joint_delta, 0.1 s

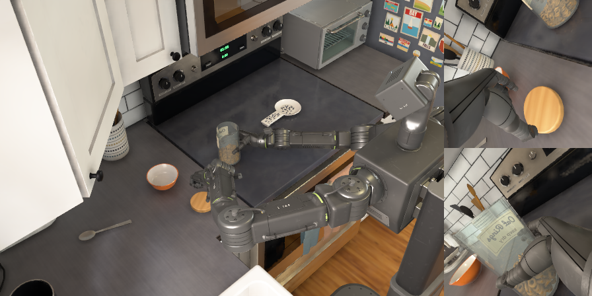R joints 46 5 -56 61 6 -7 116, 661 126 71, 22 96 -18, 97 -22 1, 76, tips 13 -6 104, 17 84 105, 4 82 107, -10 82 103, -23 89 85. L joints 88 69 -104 106 50 -47 38, 554 344 62, 8 21 -98, -97 22 -3, 47, tips 13 2 103, 13 -80 106, 5 -36 62, -8 -34 55, -18 -33 50. Torso joints 784. Camera -360 982 1293, 57 -46 -68, -66 -75 -4

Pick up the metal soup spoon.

R501499497497503500502485t501545498i499478502m500471496r501496500l500500500 L498495493431498526446486t500488487i500507488m500500500r500500500l500500500
